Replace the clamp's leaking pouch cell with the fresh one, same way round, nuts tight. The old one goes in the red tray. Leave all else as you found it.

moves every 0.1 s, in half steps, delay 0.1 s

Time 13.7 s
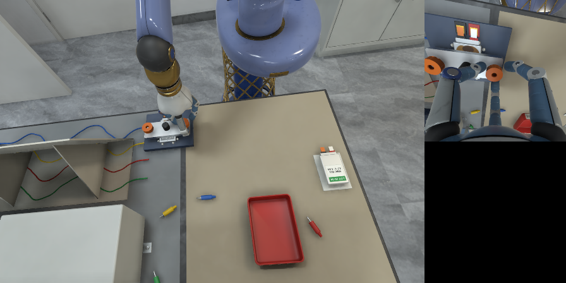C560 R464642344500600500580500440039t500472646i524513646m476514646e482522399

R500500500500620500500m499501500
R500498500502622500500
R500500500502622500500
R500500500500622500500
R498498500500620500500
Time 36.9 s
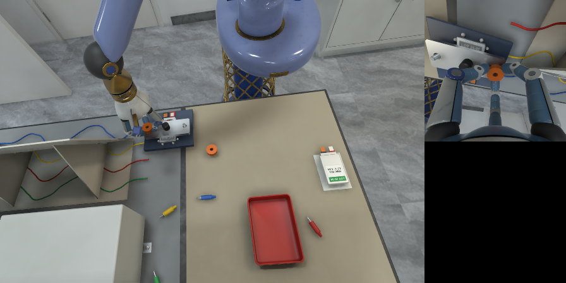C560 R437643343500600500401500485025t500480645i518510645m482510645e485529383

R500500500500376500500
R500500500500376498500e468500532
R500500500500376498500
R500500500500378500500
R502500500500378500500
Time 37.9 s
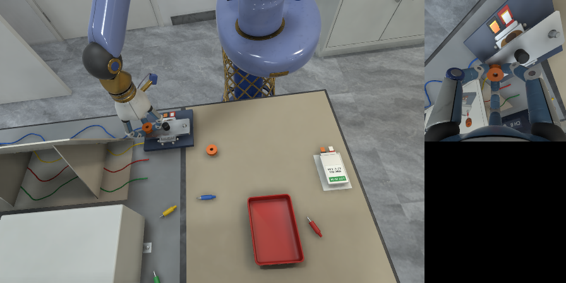C560 R437642343500600500564500423025t500479645i518510645m482510645e472530397

R502500500498378500500
R500500500500376498500
R500502500500376500500e468520530
R500502500500376500500
R502500500500378500500
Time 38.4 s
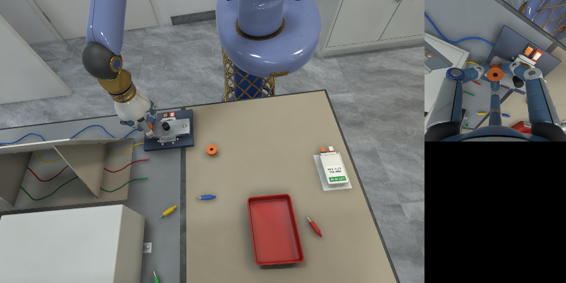C560 R437642343500600500594500535025t500479646i518510645m483510645e464534404

R500502500500378498500
R500502500500404498500
R500502500500450500500
hold
hold
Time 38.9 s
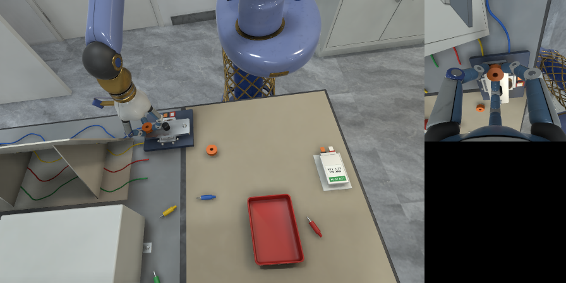C560 R437642343500600500552500585025t500479646i518510646m483510645e461537408

Rt500515493i482489490m516490491
Rt500505498i494496497m506496497
R500502500500504498500t500499500i501500500m499500500
R500502500500508498500t500499500i501500500m499500500
R500502502500520500500t500498500i501501500m499501500
R500502500500538500500t500498500i501501500m498501500
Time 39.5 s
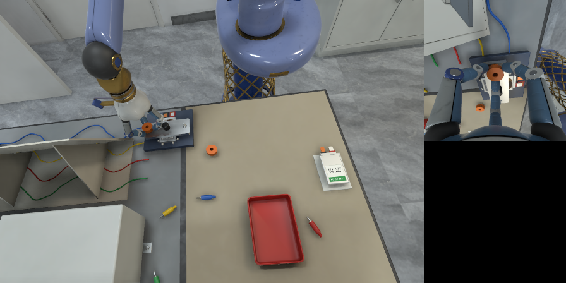C560 R437642343500600500558500582030t500477646i521511646m481512645e461537408

R500500500500572500500t500497500i502502500m497501500
R500498500500604500500i502501500m498501500
R502498500500620500500t500498500i503502500m498501500
R500498500500622500500t500498500m498501501
R498500500502622500500m497501501e522486475
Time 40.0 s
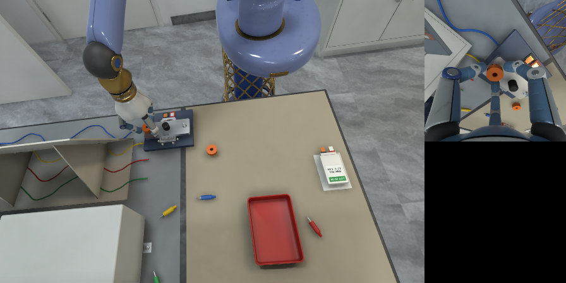C560 R437642343500600499600500507036t500473646i523513646m478513645e467533402

R500500500502622500500t500498501i501501501
R500498500502622500500
R500498500500622500500
R500498500500622500500
R500500500500620500500
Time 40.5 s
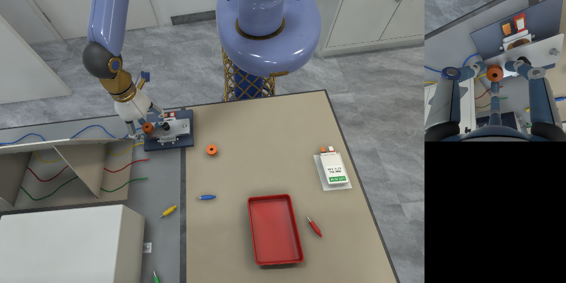C560 R437642343500600500551499414040t500471647i525513647m476514646e473529396

R500500498502620500500i500501500
R500500500502622500500
R500498500500622500500
R500498500500622502500
R500498500500620502500
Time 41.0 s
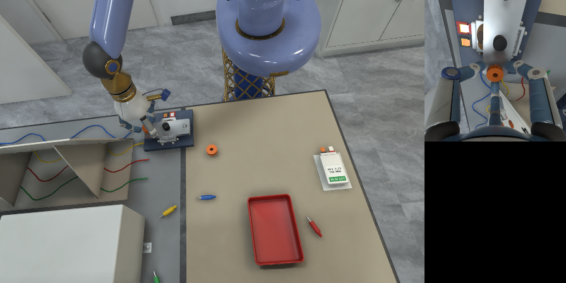C560 R437642343500600500438500422040t500471647i524514647m476514646e480528388

R500500500500620500500e522500479
R500500502500622500500
R500500500500622500500
R502498498500622500500
R500498500500622500500
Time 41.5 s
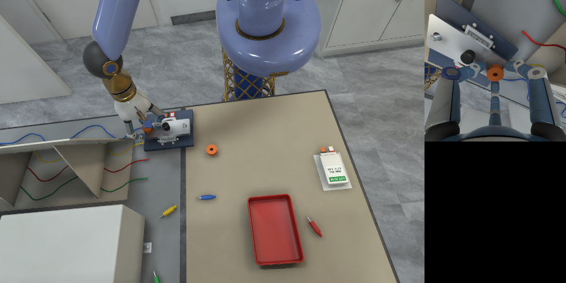C560 R437642343500600500402500520040t500471647i524514647m476514646e487529382

R500500502500622500500
R500500500500620500500
R500500500500620500500
R500498500500622502500
R500498500502622502500e524510476
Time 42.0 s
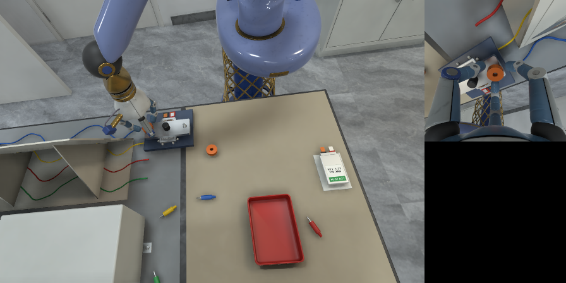C560 R437642343500600500474500596040t500471647i524514647m476514646e493531375

R502500500502620500500
R500500500500620500500
R500498500500622500500
R500500500500622502500
R500500500500614502500
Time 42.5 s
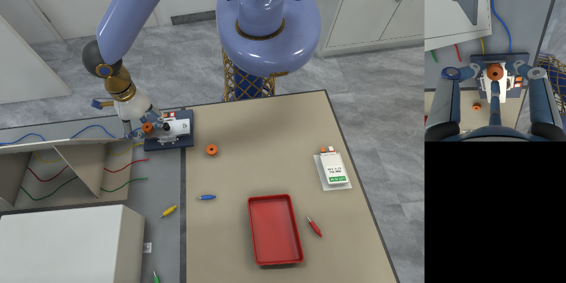C560 R437642343500600500574500568040t500471647i525514647m476514646e500534368

R500500498500572500500
R500500500500528500500
hold
hold
Rt500503500i497498500m502499501
R500500500500498500500t500506500i495497500m506497501
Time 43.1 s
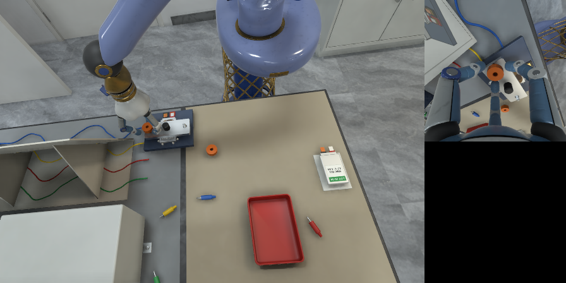C560 R437642343500600500587500550039t500472647i524514647m476514646e502536366

Rm509495500
R500498500500496500500t500506500i495497500m505497500
R500498500500490500500t500506500i495497500m502499500
R500500500500478500500t500506497i492495496m508495496
R500500500500440500500t500511494i485491492m516491491
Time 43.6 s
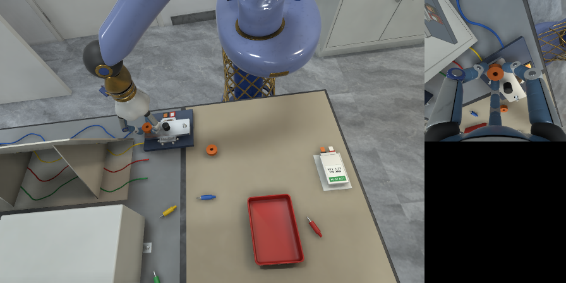C560 R437642343500600500582500557028t500478647i519512648m481511647e501535366

R502500500500400498500t500514492i482489489m521489488
R500498500500380498500t500515493i481488489m521489488
R500498500500378500500t500517492i478487487m523488487
R500498500500376500500t500519491i476486485m526486484
R500498500500376500500t500520490i475485484m527486483
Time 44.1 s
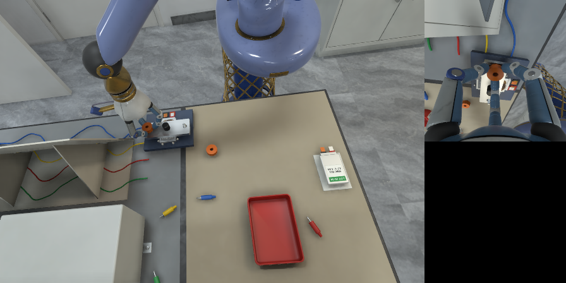C560 R437642343500600500507500600025t500479646i518511646m482510646e495532373

R500498500500376500500m526486483
R500498500500378500500
R500498500500378498500
R500500500500376498500
R500500500500376500500
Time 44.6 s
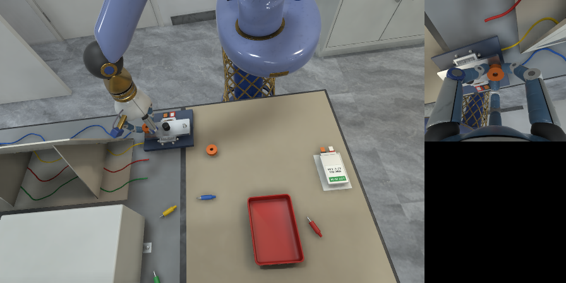C560 R437642343500600500408500540025t500480646i518511646m482510646e489529379

R500500500500376500500e470494532
R500500500500378498500
R500500500500378498500
R500500500500376498500
R500500500500376498500
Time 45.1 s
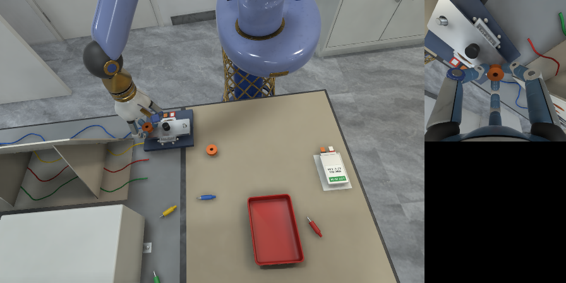C560 R437642343500600500424500435025t500480646i518511646m482510646e482528387

R500500500500378498500
R502500500500378500500
R502500500500376500500
R502500500500376500500
R502500500500376498500
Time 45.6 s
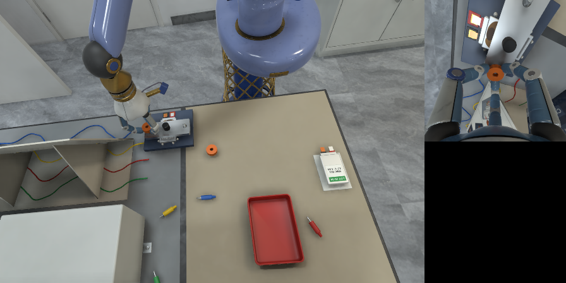C560 R437642343500600500514500401025t500480646i518511646m482510646e475529394

R502500500500378498500
R502502500500378500500
R502502500500376500500e470514530
R502502500500376500500
R502502500500378498500i475487484
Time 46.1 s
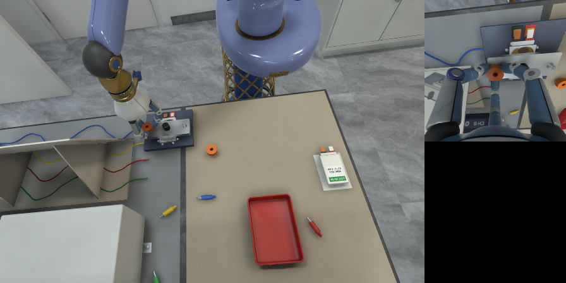C560 R437642343500600500598500480025t500479646i518510646m483510646e468532401

R502502502500378498500
R502502502500376500500
R502502502500376500500
R502502500500384498500
R500502500500426498500
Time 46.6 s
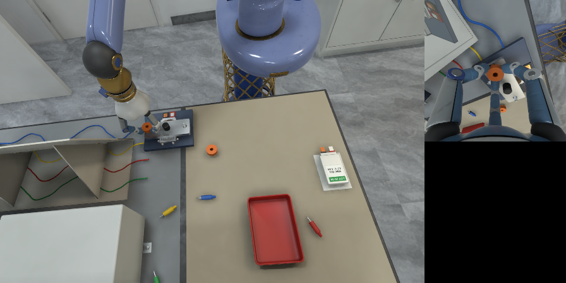C560 R437642343500600500570500571025t500479646i518511646m482510646e462536407

hold
R502502502500496500500
hold
hold
Rt500515493i480489489m520489489
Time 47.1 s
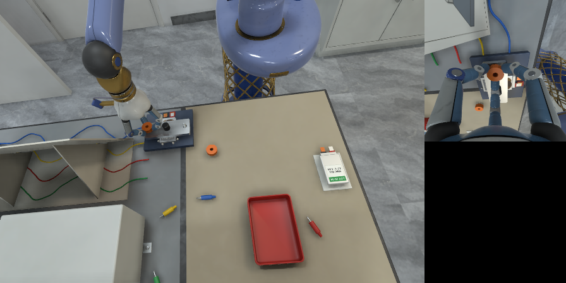C560 R437642343500600500552500585025t500479646i518511646m482510646e461537408

R500502500500502500500t500505498i493496497m507496497
R500502500500504500500t500499500i501500500m499500500
R500502500500508500500t500499500i501501500m499500500
R500502500500520500500t500498500i501501500m499501500
R500502500500538500500t500498500i501501500m499501500
R502500500500572500500t500495500i504503500m495503500
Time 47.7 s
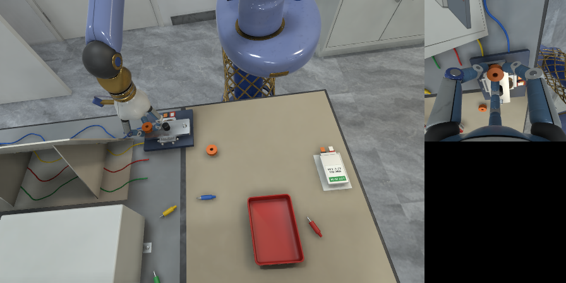C560 R437642343500600500564500577030t500476646i520512646m480511646e462536407

R500500500500602500500
R500498500500618500500
R500498500500622500500e522486477
R500498500502622500500i501500500
R500500500502622500500
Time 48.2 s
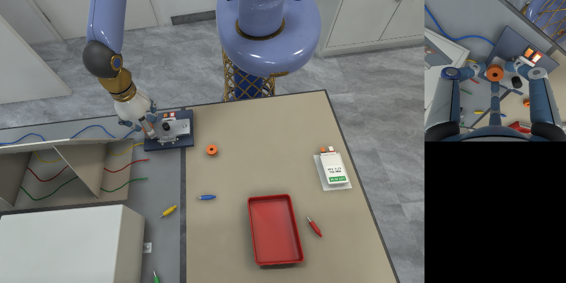C560 R437642343500600500599500486040t500472646i524514646m476514647e468532401

R500500500500622500500
R500498500500622500500t500499500
R500498500500622500500
R500498500500622500500
R500500500500620500500
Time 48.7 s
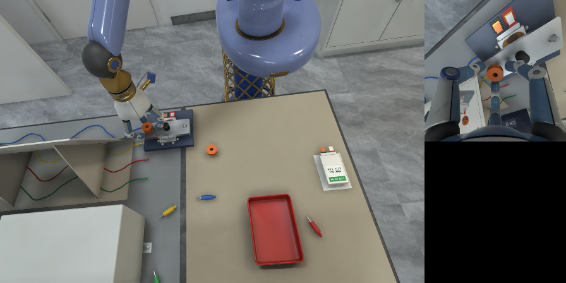C560 R437642343500600499521499402041t500471646i524514646m476514647e475529394

R500500500502620500500
R500498500502622500500
R500498500500622500500
R500500500500622502500
R500500500500622500500e520498479
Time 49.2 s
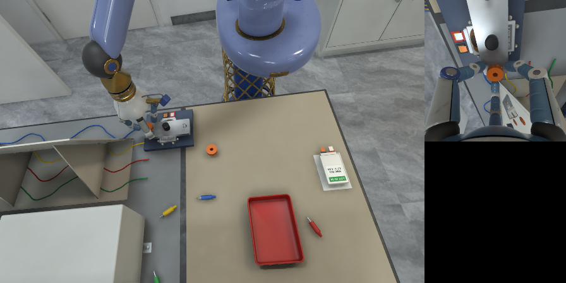C560 R437642343500600500422500437041t500471646i525514646m476514647e482528387

R500500500500620500500
R500500502500620500500
R502498500500622500500
R500498500500622502500
R500498500500622502500
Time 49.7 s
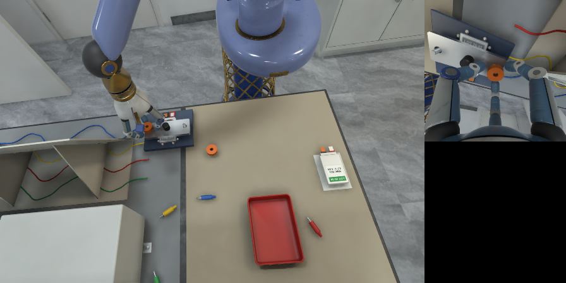C560 R437642343500600500405500531041t500471646i525514646m476514647e488528381

R500500500500620500500
R500500500500620500500
R500500500500622500500
R500498500500622500500
R500498500500622500500
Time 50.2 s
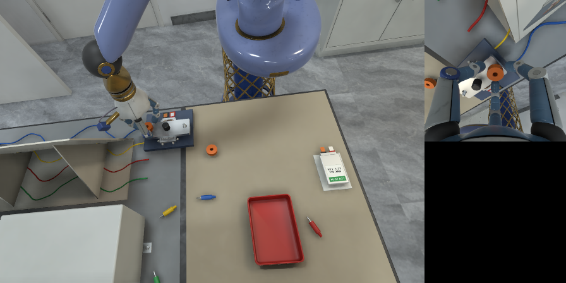C560 R437642343500600500484500599041t500471646i525514646m476514647e495531374

R500500500502620500500e524514476
R502500498502620502500
R500500500500622502500
R500500500500614500500
R500500500500572500500
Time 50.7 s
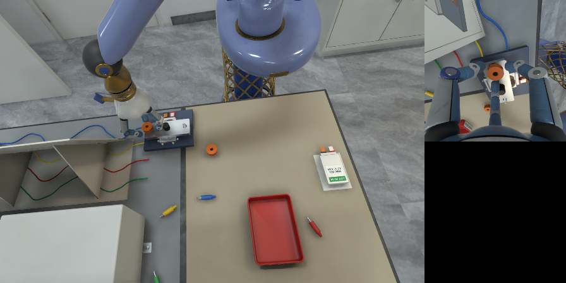C560 R437642343500600500580500560041t500471646i525514646m476514647e501535367

R500500498500528500500
hold
hold
Rt500502500i498499500m502499500
R500498502500498500500t500507500i493496500m507496500
Rt500504500i498499500m502499500
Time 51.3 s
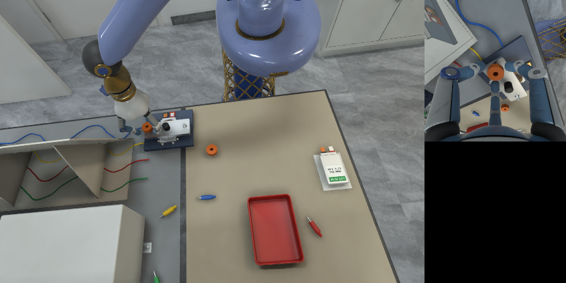C560 R437642343500600500587500550039t500472646i524514646m476514647e502536366

R500500500500496500500t500505498i492496497m508495497
R500500500500490500500t500501500i498499500m502499500
R500500500500478500500t500503501i501501501m503498501
R500500500500440500500t500505499i493495497m507496497
R500500500500400500500t500512495i484490491m516492491
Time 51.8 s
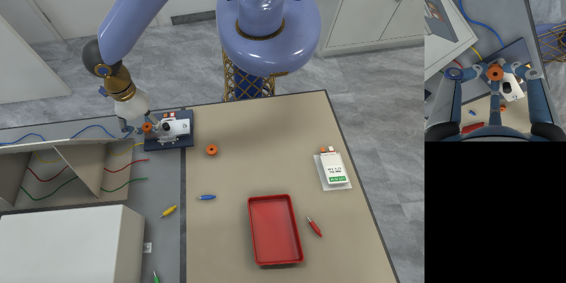C560 R437642343500600500579500561030t500477647i520512647m480510647e500535367

R500500500500380500500
R500498500500378500500t500511494i483489491m518493491
R500498500500376500500t500513493i482487489m520492489
R500498500500376500500t500515492i479485487m523491487
R500498500500376500500t500517491i477484485m525489485
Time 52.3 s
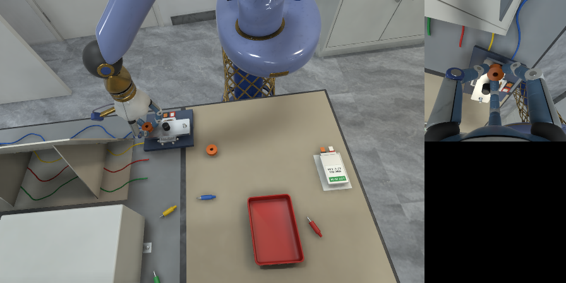C560 R437642343500600500473500596025t500480645i518511645m482509645e494531374

R500498500500378500500
R500498500500378500500t500516492
R500498500500376498500m525490486e470490532
R500498500500376498500
R500498500500378498500
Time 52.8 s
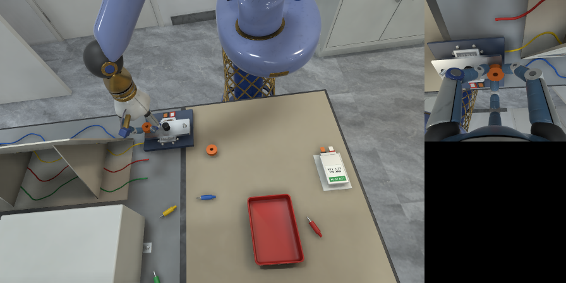C560 R437642343500600500402500518025t500480645i518511645m482509645e487528381

R500498500500378500500
R500498500500376500500
R500498500500376498500
R500498500500378498500m526491485
R502498498500378498500
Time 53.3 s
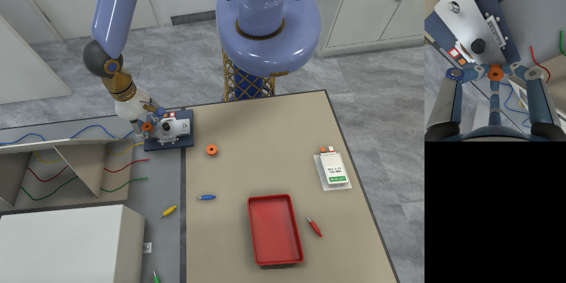C560 R437642343500600500432500427025t500480645i518511645m482509645e481528388

R502498500500376500500
R502498500500376500500
R502498500500376498500e470508532
R502498500500378498500i478484485
R502498500500378500500
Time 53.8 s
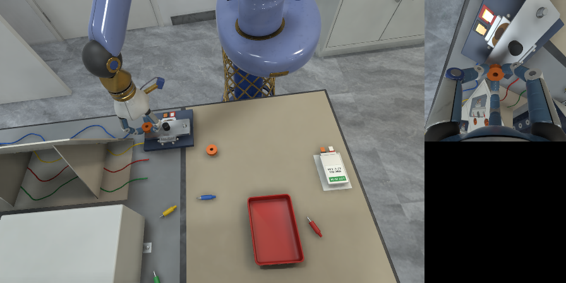C560 R436642343500600500545500411025t500480645i518511645m482510645e474529395

R502500500500376500500
R502500500500376500500
R502498502500376500500
R502498502500378500500
R502498502500378498500
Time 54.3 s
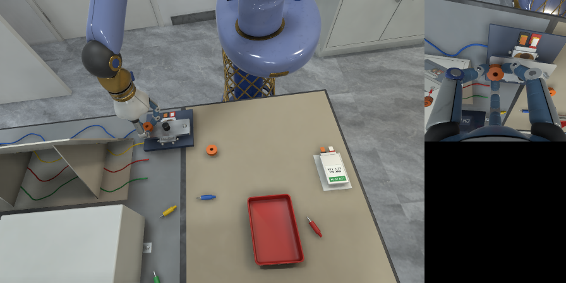C560 R437641343500600500600500491025t500479645i519510645m483510645e467532402

R500498502500376498500
R500498502500376500500
R500498502500386500500i476486485m524491486e472520528
R500498500500428500500
R500500500500472500500
